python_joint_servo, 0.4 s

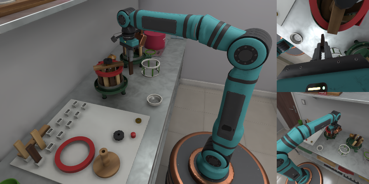R joints 51 0 92 0 88 101, 433 -464 1034, 0 0 -100, 46 -89 0, 10. Base. Camera 600 414 1499, -18 -76 -62, -97 25 -2
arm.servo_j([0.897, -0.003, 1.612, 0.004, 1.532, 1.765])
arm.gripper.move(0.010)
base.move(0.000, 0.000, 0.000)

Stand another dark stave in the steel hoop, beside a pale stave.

arm.servo_j([1.050, 0.103, 1.484, 0.001, 1.550, 1.688])
arm.gripper.move(0.000)
